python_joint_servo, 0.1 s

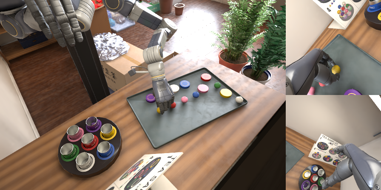R joints -41 103 29 68 -59 -116 -13, 532 -69 469, 0 0 -100, 100 0 0, 96, tips 15 -12 123, 21 106 124, 4 106 125, -13 107 122, -28 104 102. L joints 53 55 -88 97 35 -62 33, 539 164 28, 3 0 -100, -97 23 -3, 15, tips 15 -25 124, 15 -67 126, 6 -43 74, -10 -40 66, -21 -39 60. Torso joints 565. Base. Camera 934 -98 624, -62 29 -73, 49 87 -8
right.servo_j([-0.722, 1.790, 0.502, 1.186, -1.029, -2.020, -0.235])
right.gripper.move(0.096)
right.move_thumb(0.015, -0.012, 0.123)
right.move_index(0.021, 0.106, 0.124)
right.move_middle(0.004, 0.106, 0.125)
right.move_ring(-0.013, 0.107, 0.122)
right.move_little(-0.028, 0.104, 0.102)
left.servo_j([0.917, 0.958, -1.539, 1.694, 0.606, -1.079, 0.576])
left.gripper.move(0.015)
left.move_thumb(0.015, -0.025, 0.124)
left.move_index(0.015, -0.067, 0.126)
left.move_middle(0.006, -0.043, 0.074)
left.move_ring(-0.010, -0.040, 0.066)
left.move_little(-0.021, -0.039, 0.060)
torso.move(0.565)
base.move(0.000, 0.000, 0.000)

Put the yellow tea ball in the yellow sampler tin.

left.gripper.move(0.000)
left.move_thumb(0.015, -0.030, 0.123)
left.move_index(0.016, -0.060, 0.124)
left.move_middle(0.006, -0.044, 0.074)
left.move_ring(-0.010, -0.041, 0.066)
left.move_little(-0.021, -0.040, 0.059)
